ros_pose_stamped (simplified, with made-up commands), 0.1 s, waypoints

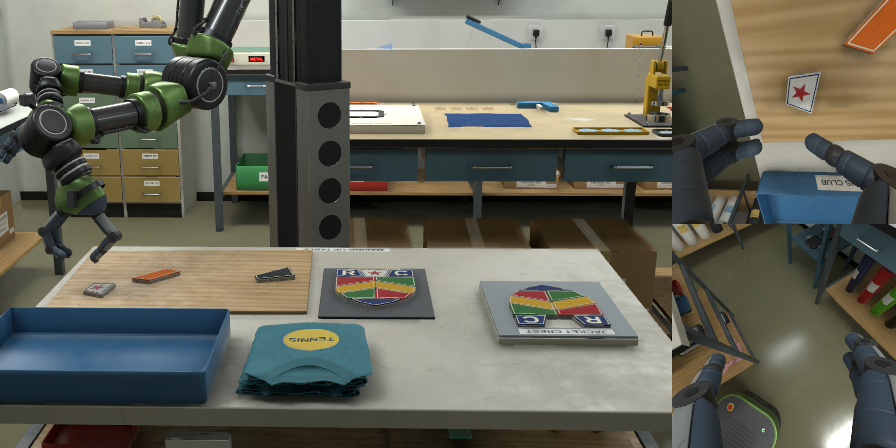R 540 -149 999, 55 36 -76, 52 -85 -2, 126, tips 0 -75 146, 12 74 147, -12 74 147. L 562 467 927, 11 4 -99, -78 63 -6, 41, tips 0 29 130, 12 -29 131, -12 -29 131. Base. Camera 884 2058 1435, -45 -85 -27, -88 47 0
right_pose: {position: {x: 0.5400, y: -0.1488, z: 0.9991}, orientation: {x: -0.903, y: -0.252, z: -0.331, w: 0.105}}
right_gripper: {position: 0.1261}
right_thumb: {thumb_x: 0.0000, thumb_y: -0.0749, thumb_z: 0.1456}
right_index: {index_x: 0.0115, index_y: 0.0736, index_z: 0.1467}
right_middle: {middle_x: -0.0115, middle_y: 0.0736, middle_z: 0.1467}
left_pose: {position: {x: 0.5624, y: 0.4673, z: 0.9274}, orientation: {x: -0.432, y: 0.900, z: -0.007, w: 0.059}}
left_gripper: {position: 0.0406}
left_thumb: {thumb_x: 0.0000, thumb_y: 0.0292, thumb_z: 0.1298}
left_index: {index_x: 0.0115, index_y: -0.0285, index_z: 0.1309}
left_middle: {middle_x: -0.0115, middle_y: -0.0285, middle_z: 0.1309}
base: {forward: 0.0000, left: 0.0000, turn_left: 0.000}

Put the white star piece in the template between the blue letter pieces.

right_pose: {position: {x: 0.5427, y: -0.1503, z: 0.9976}, orientation: {x: -0.905, y: -0.247, z: -0.331, w: 0.103}}
left_pose: {position: {x: 0.5649, y: 0.4657, z: 0.9269}, orientation: {x: -0.429, y: 0.901, z: -0.006, w: 0.061}}
left_gripper: {position: 0.0392}
left_thumb: {thumb_x: 0.0000, thumb_y: 0.0279, thumb_z: 0.1289}
left_index: {index_x: 0.0115, index_y: -0.0286, index_z: 0.1309}
left_middle: {middle_x: -0.0115, middle_y: -0.0286, middle_z: 0.1308}
base: {forward: 0.0006, left: -0.0006, turn_left: 0.000}
